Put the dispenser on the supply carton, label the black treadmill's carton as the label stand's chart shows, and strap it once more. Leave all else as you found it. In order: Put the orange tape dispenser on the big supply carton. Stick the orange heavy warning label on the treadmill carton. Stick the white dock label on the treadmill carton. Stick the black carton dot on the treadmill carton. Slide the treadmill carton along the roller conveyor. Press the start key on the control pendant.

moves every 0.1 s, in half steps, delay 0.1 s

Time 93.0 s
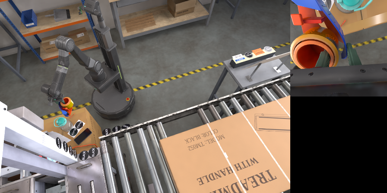C559 R300830435500600500401500489034e343721499

hold
hold
hold
hold
hold
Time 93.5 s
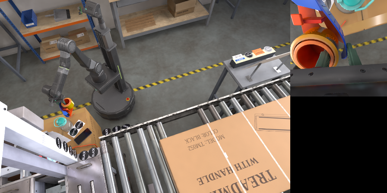C559 R300831435500600500401500489034e343722500

R478500493500496500500
R455502482500494500500
R429506472499490498500
R412506465499488498500
R403508461500486500500
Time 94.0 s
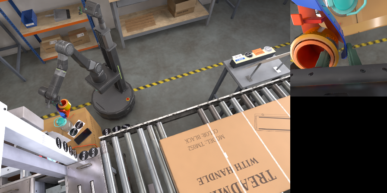C559 R288832430501600500401501483034e335727491

R403508461498486501500
R404506463498486501500
R403506461500486500500
R404506460500486500500
R404508460498486501500
